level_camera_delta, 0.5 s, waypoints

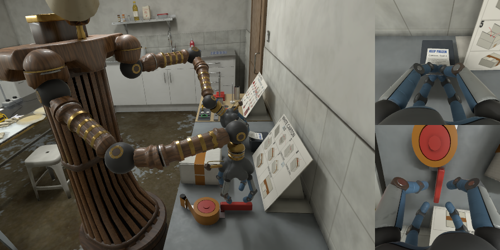R 145 682 748, 0 100 0, 66 0 75, 70, tips 0 -45 179, 45 0 179, 0 45 179, -45 0 179. L 299 672 1261, 74 67 -11, 37 -53 -77, 0, tips 0 10 177, 10 1 177, 1 -9 177, -9 0 176. Base. Camera 1544, -3 43 90, 100 7 0

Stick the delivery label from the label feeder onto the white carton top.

R501500500t500500500i499500500m500500501r500500500 L486456502500500500500t501480487i471499479m498525483r523501484 B500500500
